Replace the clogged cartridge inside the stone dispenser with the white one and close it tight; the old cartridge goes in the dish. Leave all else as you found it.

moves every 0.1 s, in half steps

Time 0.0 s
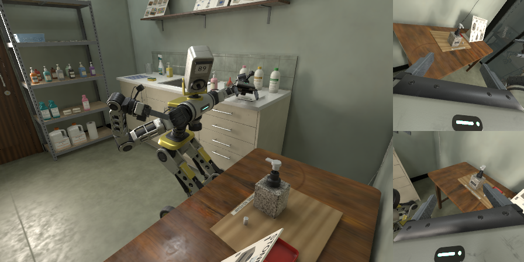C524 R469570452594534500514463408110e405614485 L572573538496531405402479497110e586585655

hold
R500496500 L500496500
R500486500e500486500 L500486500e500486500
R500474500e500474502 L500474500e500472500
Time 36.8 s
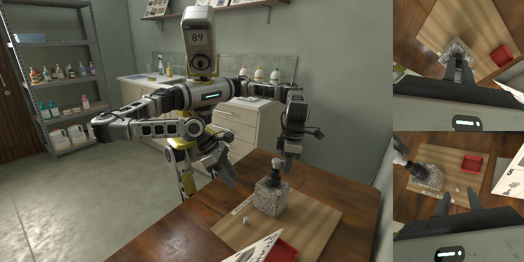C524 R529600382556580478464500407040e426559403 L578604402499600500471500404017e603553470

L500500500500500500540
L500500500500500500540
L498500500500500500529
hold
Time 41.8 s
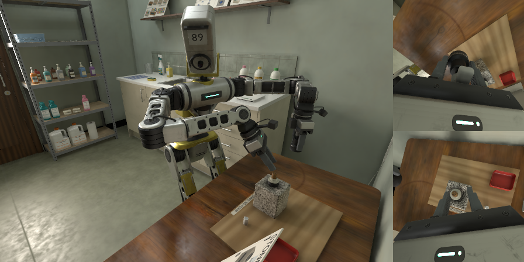C524 R568598402556580479464500407040e468560393 L602600437500600501491501400048e626552504

R525522513
R507520505
hold
hold
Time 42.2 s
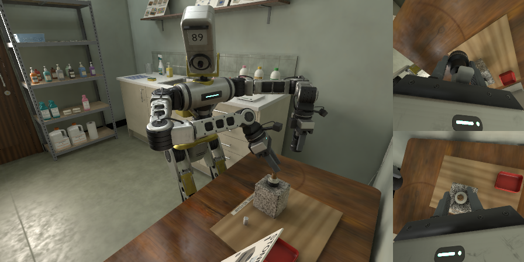C524 R571602404556580478464500407040e471562394 L602599437500600500491500400048e626552504

R500500500
R500504500
R500524500
R500544502500500500492
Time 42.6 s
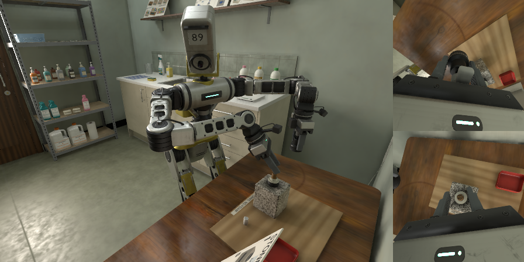C524 R571605404556580478464500407038e471563394 L602599437500600500491500400048e626552504

R500548502
R500536502
R500522500
hold
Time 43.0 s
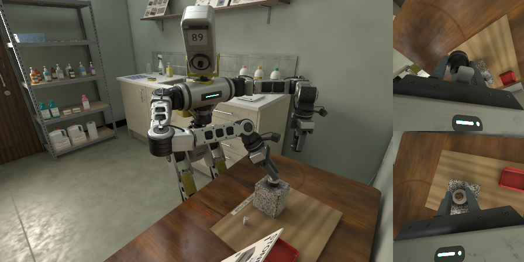C524 R571612404556580478464500407032e471568395 L602599437500600500491500400048e626552504

hold
hold
R500498500500500500478
hold
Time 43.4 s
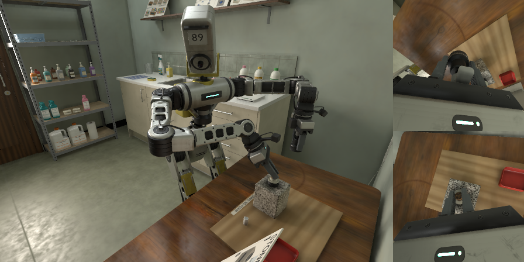C524 R571611404556580478464500407016e471568395 L602600437500600500491500400048e626552504

hold
hold
R500492500500500500494
R500478500
R497464492500502500500
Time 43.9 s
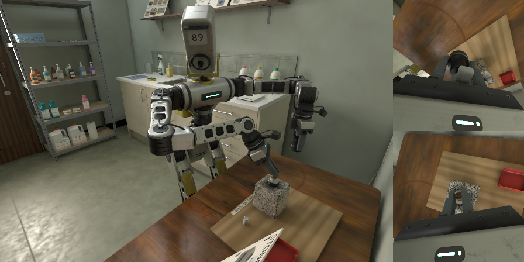C524 R571608404556580478464500407015e471567395 L602600437500600500491500400048e626552504

R495452477500506500500
R492462451500510500500e488476496
R486488420498518498500e480488497
R481512401498522498500e474498497
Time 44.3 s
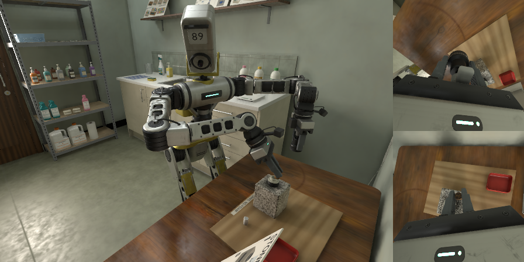C524 R569603391555579472455500411015e468562394 L602599437500600500491500400048e626551504

R479520396498524498500
R481520397498524498500
R481522399498522498500 L500498500
R480534405498520498500
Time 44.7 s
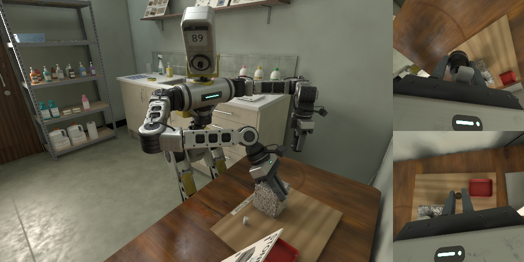C524 R565608369550578463441500419015e465564394 L602599437500600500491500400048e626552504

R483544415498518498500
R487556430498512498500
R491566444
R492576453
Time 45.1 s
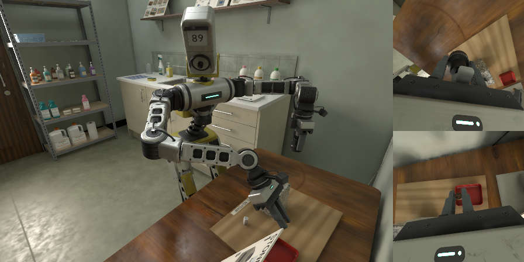C524 R562621355548578459435500424015e465570394 L602600437500600500491500400048e626552504

R492584455500500500500
R492570465
R496536483
hold
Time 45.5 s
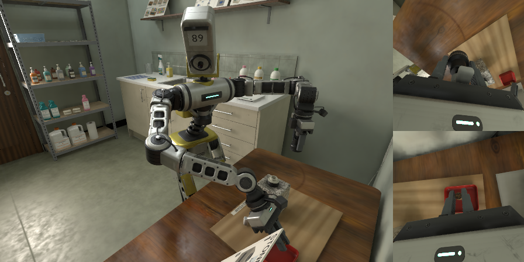C524 R561632349548578459436500424015e468576396 L602600437500600500491500400048e626552504

hold
hold
R500520502
R500540502
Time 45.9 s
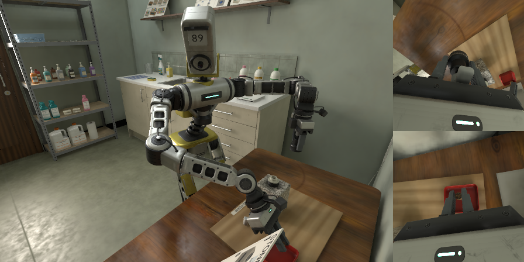C524 R561635349548578459436500424015e468576396 L602600437500600500491500400048e626552504

R500546502e509516507
R500536502e512508504
R500528502e510508503
R500522500500502502500
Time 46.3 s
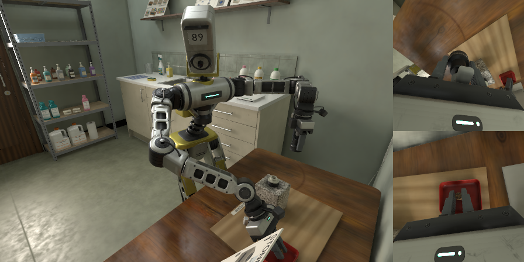C524 R561642350548578459435500424015e470579397 L602600437500600500491500400048e626552504

hold
R500502500500500500500
hold
hold
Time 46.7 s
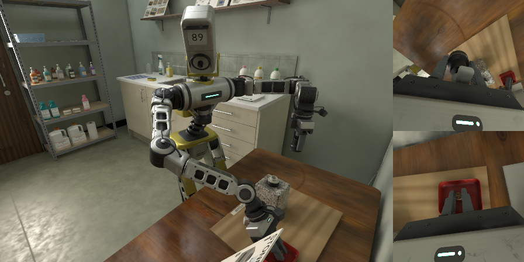C524 R561643349548578459435500424015e470580398 L602600437500600500491500400048e627552504

R500500500500500500521
hold
hold
hold
R500494500
